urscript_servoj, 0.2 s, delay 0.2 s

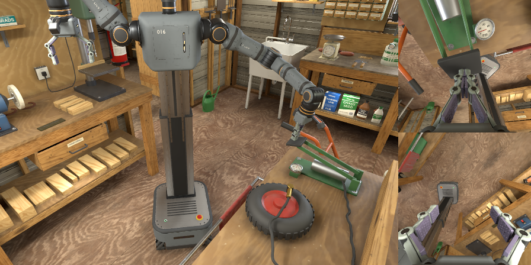R joints 4 145 110 145 -77 12, 401 -337 554, 0 0 -100, 0 -100 0, 106. L joints -6 64 78 69 -89 18, 356 552 153, -15 -9 -98, 50 -87 0, 0. Torso joints 922. Camera 1312 -5 814, -84 9 -53, 11 99 -1
servoj([0.0663, 2.5393, 1.9266, 2.5229, -1.3445, 0.2037]) # right
rq_move(0) # right
servoj([-0.0965, 1.1150, 1.3535, 1.2016, -1.5475, 0.3181]) # left
rq_move(255) # left
set_torso([0.922])

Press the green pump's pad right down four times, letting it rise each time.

servoj([0.0629, 2.5466, 1.9249, 2.5290, -1.3418, 0.2008]) # right
servoj([-0.0672, 0.9831, 1.2750, 1.0726, -1.5142, 0.2635]) # left
